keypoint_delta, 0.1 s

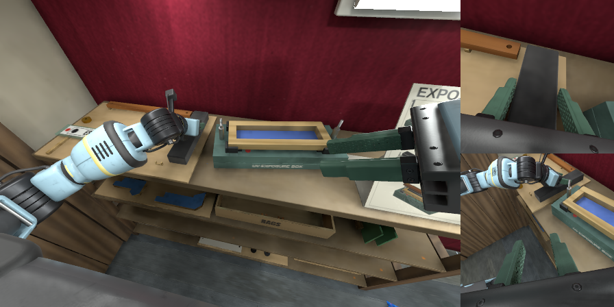R 139 170 152, -70 58 43, 53 1 85, 36. L -133 378 495, 16 57 80, 98 1 -20, 58. Base. Camera 426, 0 73 68, 100 0 0

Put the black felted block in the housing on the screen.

R500500500 L500478500492500502508500498
